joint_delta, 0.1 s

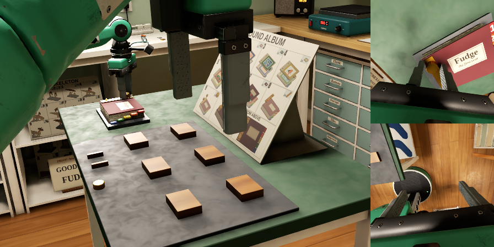R joints 170 51 -131 93 -45 115 -145, 411 -372 334, 0 0 -100, 0 -100 0, 110. L joints 131 67 -125 77 104 -98 145, 575 594 60, 0 0 -100, -66 -75 0, 35. Torso joints 372. Camera 234 -752 474, 35 86 -36, 92 -40 -6

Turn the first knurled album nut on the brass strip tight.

L498499501498501500490465
